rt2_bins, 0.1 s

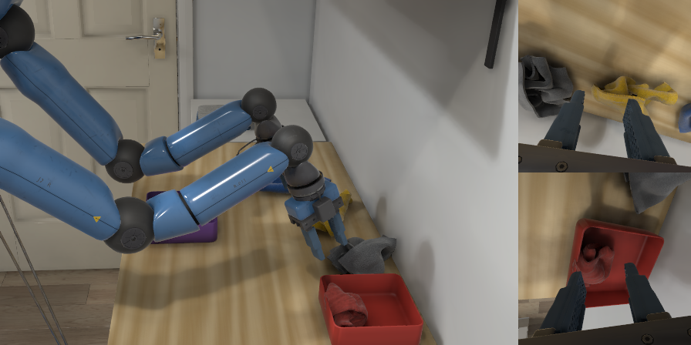R 712 -83 930, 37 -3 -93, 85 40 33, 45. L 683 184 922, 39 6 -92, -20 98 -2, 45. Base. Camera 441 -1132 1590, 11 90 -43, 99 -11 3

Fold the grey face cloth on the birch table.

0 126 127 129 123 128 140 132 132 124 125 129 128 129 132 128 128 128
